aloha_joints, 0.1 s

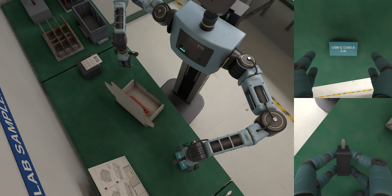R joints 53 97 -72 138 82 -76 11, 287 -329 73, -7 2 -100, 86 52 -5, 17, tips 19 -16 129, 19 17 130, -19 17 130, -19 -16 130. L joints 97 58 -107 92 -87 79 -84, 504 313 104, 0 0 -100, -45 -89 0, 108, tips 19 63 131, 19 -62 131, -19 -62 131, -19 62 131. Torso joints 684. Base. Camera 734 222 1102, -31 -25 -91, -67 74 2
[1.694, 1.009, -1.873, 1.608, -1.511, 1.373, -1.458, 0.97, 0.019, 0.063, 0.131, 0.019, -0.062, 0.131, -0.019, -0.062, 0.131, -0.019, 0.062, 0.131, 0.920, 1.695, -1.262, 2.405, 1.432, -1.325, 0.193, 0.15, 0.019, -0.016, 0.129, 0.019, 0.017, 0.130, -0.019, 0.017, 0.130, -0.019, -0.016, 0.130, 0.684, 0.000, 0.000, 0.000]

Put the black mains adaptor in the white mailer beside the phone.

[1.694, 1.009, -1.873, 1.608, -1.511, 1.373, -1.458, 0.97, 0.019, 0.063, 0.131, 0.019, -0.062, 0.131, -0.019, -0.062, 0.132, -0.019, 0.063, 0.131, 1.021, 1.611, -1.122, 2.357, 1.668, -1.574, 0.355, 0.02, 0.019, 0.010, 0.115, 0.019, -0.022, 0.104, -0.019, -0.023, 0.103, -0.019, 0.022, 0.104, 0.684, 0.000, 0.000, 0.000]
